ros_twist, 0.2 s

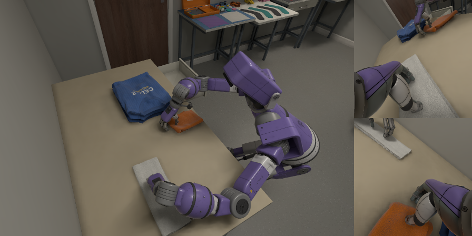R 565 -28 826, -18 -10 -98, 84 50 -21, 41, tips 15 19 125, 21 75 125, 4 75 125, -13 76 121. L 601 349 828, -1 0 -100, -51 86 1, 60, tips 15 -9 124, 21 -84 126, 4 -85 125, -13 -84 122. Base. Camera 532 729 1697, 0 -69 -73, -100 -3 2

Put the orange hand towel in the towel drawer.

right_twist: {linear: {x: 0.001, y: 0.000, z: -0.006}, angular: {x: 0.00, y: 0.00, z: 0.00}}
right_gripper: {position: 0.041}
right_thumb: {thumb_x: 0.000, thumb_y: 0.000, thumb_z: 0.000}
right_index: {index_x: 0.000, index_y: 0.000, index_z: 0.000}
right_middle: {middle_x: 0.000, middle_y: 0.000, middle_z: 0.000}
right_ring: {ring_x: 0.000, ring_y: 0.000, ring_z: 0.000}
left_twist: {linear: {x: 0.000, y: -0.001, z: -0.011}, angular: {x: 0.00, y: 0.00, z: 0.00}}
left_gripper: {position: 0.060}
left_thumb: {thumb_x: 0.000, thumb_y: 0.000, thumb_z: 0.000}
left_index: {index_x: 0.000, index_y: 0.000, index_z: 0.000}
left_middle: {middle_x: 0.000, middle_y: 0.000, middle_z: 0.000}
left_ring: {ring_x: 0.000, ring_y: 0.000, ring_z: 0.000}
cmd_vel: {linear: {x: 0.000, y: 0.000}, angular: {z: 0.00}}
